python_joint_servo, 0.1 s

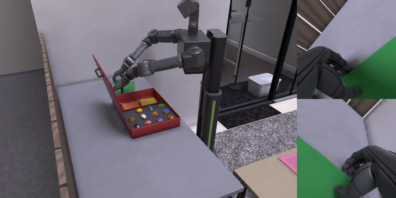R joints 76 54 -110 90 36 -34 70, 581 -291 15, 6 1 -100, 100 3 6, 35, tips 12 15 105, 18 63 105, 3 63 105, -11 63 102, -24 66 92. L joints 79 -1 -117 70 42 -60 99, 575 -69 15, 6 0 -100, -100 -3 -6, 36, tips 12 -15 105, 17 -63 106, 3 -63 105, -10 -63 102, -23 -65 92. Torso joints 734. Base. Camera 422 1612 951, -4 -86 -51, -100 6 -2
right.servo_j([1.329, 0.941, -1.914, 1.563, 0.628, -0.593, 1.226])
right.gripper.move(0.035)
right.move_thumb(0.012, 0.015, 0.105)
right.move_index(0.018, 0.063, 0.105)
right.move_middle(0.003, 0.063, 0.105)
right.move_ring(-0.011, 0.063, 0.102)
right.move_little(-0.024, 0.066, 0.092)
left.servo_j([1.380, -0.018, -2.038, 1.217, 0.730, -1.039, 1.732])
left.gripper.move(0.036)
left.move_thumb(0.012, -0.015, 0.105)
left.move_index(0.017, -0.063, 0.106)
left.move_middle(0.003, -0.063, 0.105)
left.move_ring(-0.010, -0.063, 0.102)
left.move_little(-0.023, -0.065, 0.092)
torso.move(0.734)
base.move(0.000, 0.000, 0.000)

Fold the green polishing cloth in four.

right.servo_j([1.334, 0.912, -1.916, 1.513, 0.660, -0.575, 1.202])
right.move_thumb(0.013, 0.016, 0.105)
right.move_index(0.018, 0.064, 0.106)
right.move_middle(0.003, 0.064, 0.105)
right.move_little(-0.024, 0.065, 0.092)
left.servo_j([1.373, -0.031, -2.033, 1.161, 0.743, -1.012, 1.698])
left.move_thumb(0.013, -0.015, 0.104)
left.move_index(0.018, -0.063, 0.106)
